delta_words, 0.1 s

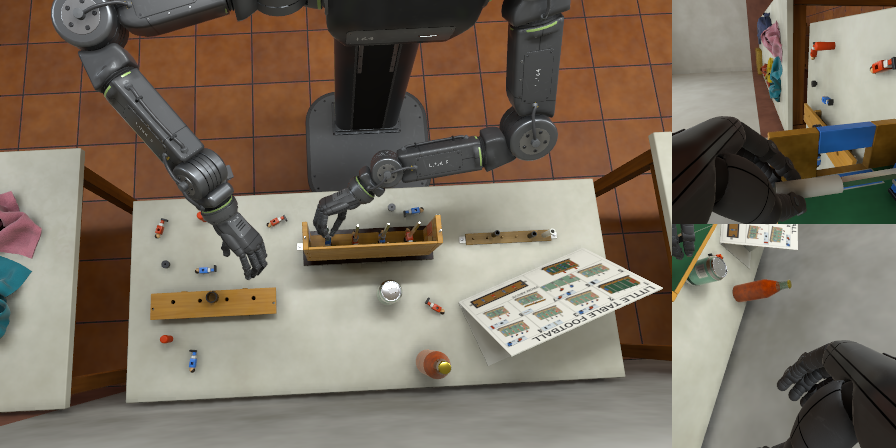R -187 959 138, -26 82 -51, 89 -1 -46, 51, tips 12 8 104, 18 71 105, 3 71 105, -10 71 103, -23 73 92. L -23 1118 226, -17 65 -74, 98 14 -10, 6, tips 13 -30 105, 19 -50 106, 3 -47 106, -10 -41 102, -24 -44 92. Base. Camera 1946, 0 98 21, 100 0 0

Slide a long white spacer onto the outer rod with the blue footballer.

R right 0 tipaway 0 open 1t500500500i500500500m500500500r500500500 L down 44 away 2 tipnear 1 close 6t502489497i499510497m500504498r500500500l501500500 B500500500
